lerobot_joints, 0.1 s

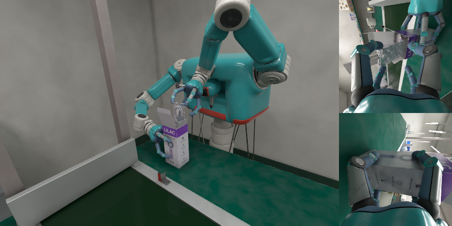R joints 56 26 -62 84 132 -39 -34, 422 98 76, -19 96 -21, 67 28 69, 90, tips 0 -51 123, 51 0 123, 0 53 123, -53 0 123. L joints 134 30 -100 140 -107 94 17, 369 97 220, 80 20 -57, -21 -80 -57, 72, tips 0 43 123, 42 0 123, 0 -43 123, -42 0 123. Torso joints 338. Base. Camera 769 593 435, -53 -78 -35, -81 58 -7
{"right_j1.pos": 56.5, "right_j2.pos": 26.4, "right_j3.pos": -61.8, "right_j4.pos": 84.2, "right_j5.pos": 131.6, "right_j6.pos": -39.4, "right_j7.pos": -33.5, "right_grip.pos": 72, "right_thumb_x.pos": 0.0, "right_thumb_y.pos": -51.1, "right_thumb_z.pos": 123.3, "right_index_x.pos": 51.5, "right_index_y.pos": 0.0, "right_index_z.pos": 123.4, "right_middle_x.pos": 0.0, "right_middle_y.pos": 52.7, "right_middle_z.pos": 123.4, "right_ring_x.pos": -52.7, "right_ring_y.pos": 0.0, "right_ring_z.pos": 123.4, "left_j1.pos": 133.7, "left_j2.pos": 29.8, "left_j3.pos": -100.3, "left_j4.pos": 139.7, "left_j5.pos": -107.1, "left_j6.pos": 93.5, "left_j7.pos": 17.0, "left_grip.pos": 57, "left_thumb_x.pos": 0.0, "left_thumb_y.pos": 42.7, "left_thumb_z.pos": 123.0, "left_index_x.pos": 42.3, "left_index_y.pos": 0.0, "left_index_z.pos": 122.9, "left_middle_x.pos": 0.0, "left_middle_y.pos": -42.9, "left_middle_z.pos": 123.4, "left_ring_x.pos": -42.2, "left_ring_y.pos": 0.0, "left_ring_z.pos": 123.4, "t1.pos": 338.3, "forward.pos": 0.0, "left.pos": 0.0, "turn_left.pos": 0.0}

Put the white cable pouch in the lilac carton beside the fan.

{"right_j1.pos": 56.3, "right_j2.pos": 26.3, "right_j3.pos": -61.8, "right_j4.pos": 83.9, "right_j5.pos": 131.6, "right_j6.pos": -39.6, "right_j7.pos": -33.9, "right_grip.pos": 60, "right_thumb_x.pos": 0.0, "right_thumb_y.pos": -40.3, "right_thumb_z.pos": 122.9, "right_index_x.pos": 35.7, "right_index_y.pos": -4.0, "right_index_z.pos": 122.5, "right_middle_x.pos": -1.0, "right_middle_y.pos": 37.7, "right_middle_z.pos": 122.5, "right_ring_x.pos": -35.8, "right_ring_y.pos": -4.0, "right_ring_z.pos": 123.2, "left_j1.pos": 131.0, "left_j2.pos": 26.9, "left_j3.pos": -103.4, "left_j4.pos": 139.3, "left_j5.pos": -110.5, "left_j6.pos": 92.6, "left_j7.pos": 19.9, "left_grip.pos": 45, "left_thumb_x.pos": 0.0, "left_thumb_y.pos": 42.4, "left_thumb_z.pos": 122.7, "left_index_x.pos": 37.1, "left_index_y.pos": 0.0, "left_index_z.pos": 122.6, "left_middle_x.pos": 0.0, "left_middle_y.pos": -38.0, "left_middle_z.pos": 122.6, "left_ring_x.pos": -43.2, "left_ring_y.pos": 0.0, "left_ring_z.pos": 123.2, "t1.pos": 339.5, "forward.pos": 0.0, "left.pos": 0.0, "turn_left.pos": 0.0}
